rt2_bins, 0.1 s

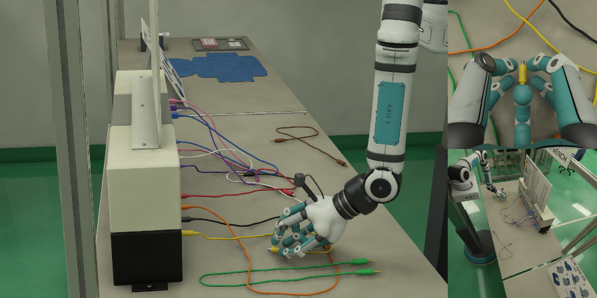R 474 273 25, 70 -29 -66, -72 -34 -61, 28, tips 0 -24 147, 23 -8 147, 12 17 146, 13 -17 93, -19 -7 147. Base. Camera 771 1524 716, -12 -93 -35, -99 13 0

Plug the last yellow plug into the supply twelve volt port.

0 128 128 125 128 128 128 210 128 128 128 128 128 128 128 128 128 128 128 128 128 128 128 128 128 128
